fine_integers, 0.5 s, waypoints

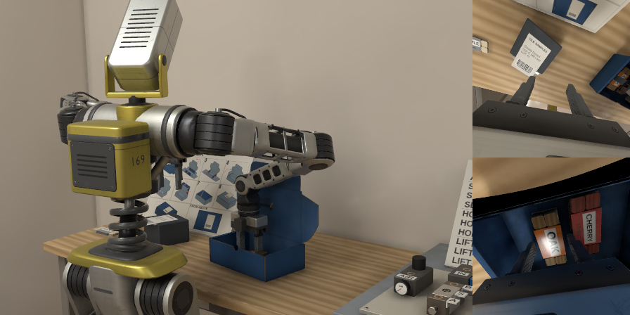R 383 -107 27, 0 0 -100, -29 -96 0, 62. L 401 193 203, 0 0 -100, -4 -100 0, 62. Base. Camera -1141 -1015 617, 84 52 -17, 52 -85 -2
38323,-10696,2695,31072,-4639,31,6222,40075,19327,20283,31369,-651,-13,6223,0,0,0

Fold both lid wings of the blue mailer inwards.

37248,-11345,10213,31075,-4631,34,6222,40078,19324,20289,31369,-653,-11,6223,4,0,0
